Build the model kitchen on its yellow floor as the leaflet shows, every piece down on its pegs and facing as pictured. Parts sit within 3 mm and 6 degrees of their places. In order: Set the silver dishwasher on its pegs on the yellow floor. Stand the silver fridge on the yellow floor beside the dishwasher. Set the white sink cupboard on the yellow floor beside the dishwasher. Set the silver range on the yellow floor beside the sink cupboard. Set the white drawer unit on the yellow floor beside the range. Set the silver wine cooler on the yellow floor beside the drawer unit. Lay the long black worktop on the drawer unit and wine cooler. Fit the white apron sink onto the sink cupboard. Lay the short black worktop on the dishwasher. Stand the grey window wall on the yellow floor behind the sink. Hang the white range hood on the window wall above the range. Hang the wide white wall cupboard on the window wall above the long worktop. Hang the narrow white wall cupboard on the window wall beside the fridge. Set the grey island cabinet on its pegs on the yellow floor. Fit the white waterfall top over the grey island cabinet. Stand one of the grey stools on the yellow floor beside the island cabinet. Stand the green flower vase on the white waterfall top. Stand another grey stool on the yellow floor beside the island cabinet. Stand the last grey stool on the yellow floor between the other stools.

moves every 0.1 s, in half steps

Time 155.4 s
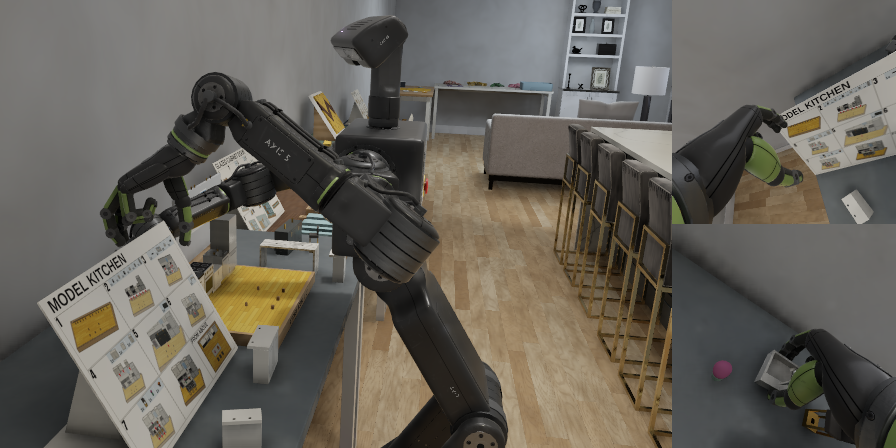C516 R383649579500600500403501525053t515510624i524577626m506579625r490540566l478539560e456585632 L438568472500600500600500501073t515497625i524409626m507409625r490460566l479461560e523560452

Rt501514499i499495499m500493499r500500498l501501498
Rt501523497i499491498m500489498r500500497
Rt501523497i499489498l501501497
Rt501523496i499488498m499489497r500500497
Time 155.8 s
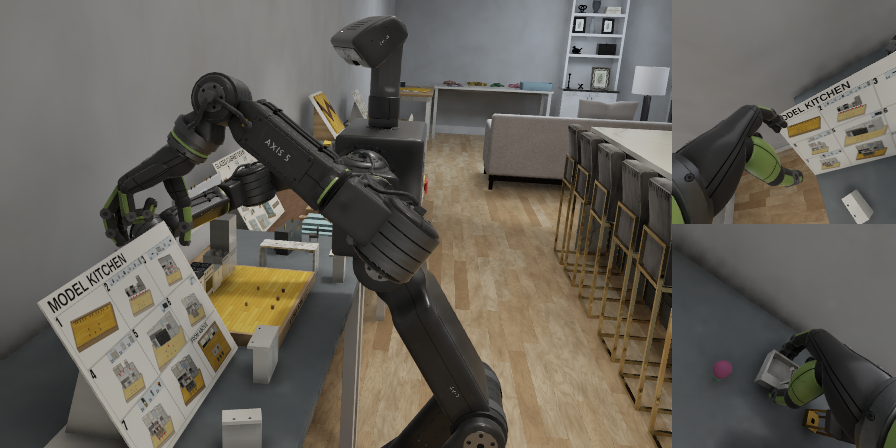C516 R383649579500600500403501525049t515513624i524577625m507577625r490540563l479540557e456585632 L438568472500600500600500501073t515497625i524409626m507409625r490460566l479461560e523560452

Rt502523496r500500497l500500498
Rl500500498
Rr500500497l500500498
hold
Rr500501497l500501498
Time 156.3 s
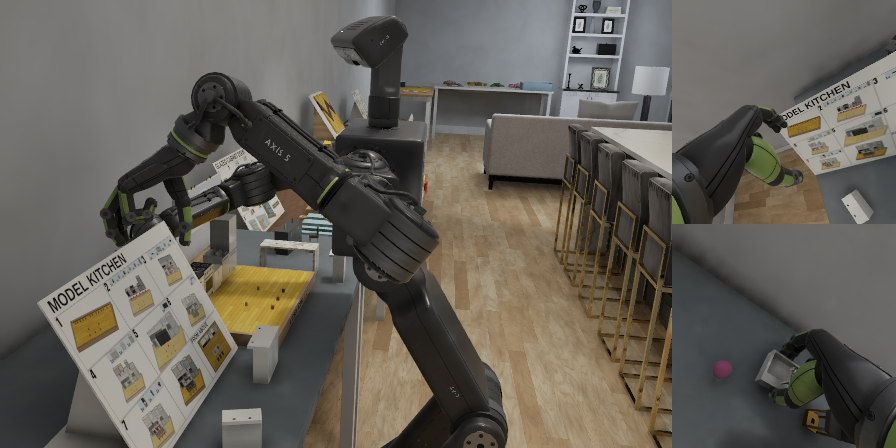C516 R383649579500600500403501525048t515513624i524577625m506577625r490540560l479540554e456585632 L438568472500600500600500501073t515497625i524409626m507409625r490460566l479461560e523560452

R502490504
R502482504
R503468502499494502500r500501498l500501498
R505458503499488502500
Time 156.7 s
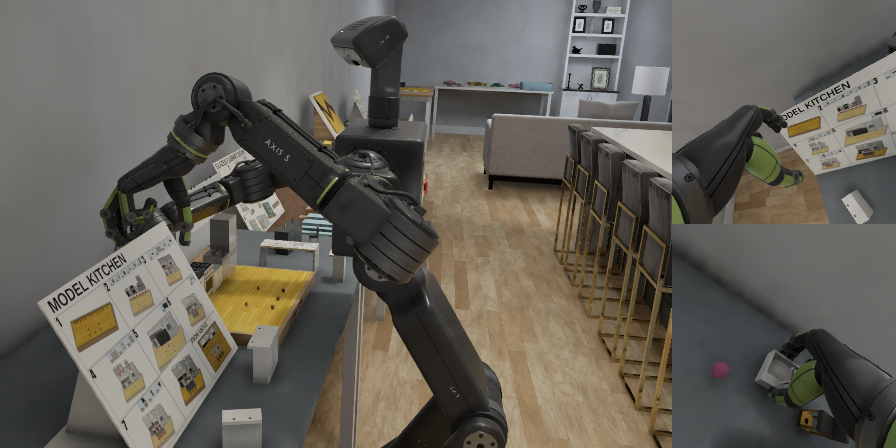C516 R383645579500600499402500522048t515513624i524577625m506577625r490542557l478541552e455584634 L438568472500600500600500501073t515497625i524409626m507409625r490460566l479461560e523560452

R508452510500476500500
R509454516500462500500r500501499e492474553
R511464520500448500500e497476564
R512472521502440501500
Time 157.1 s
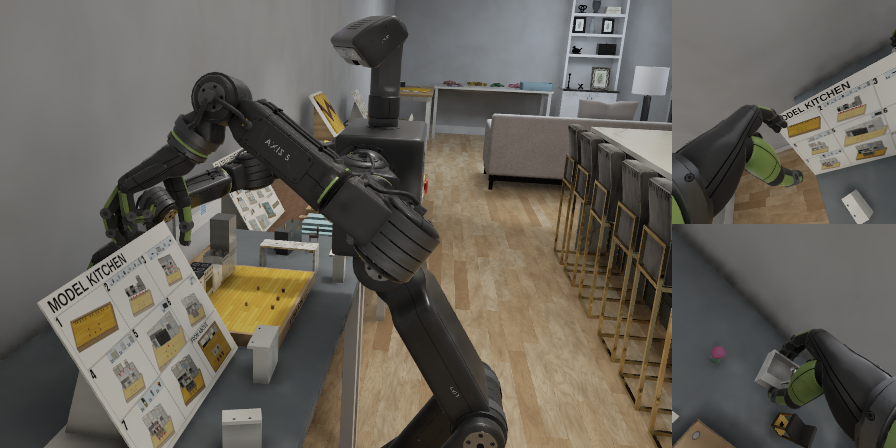C516 R384637582500600500400500490048t515513624i524577625m506577625r490542556l478542551e454579646 L438568472500600500600500501073t515497625i524409626m507409625r490460566l479461560e523560452

R512476521502438501500
R513478519500438500500
R512478521500438500500
R511476522500436500500
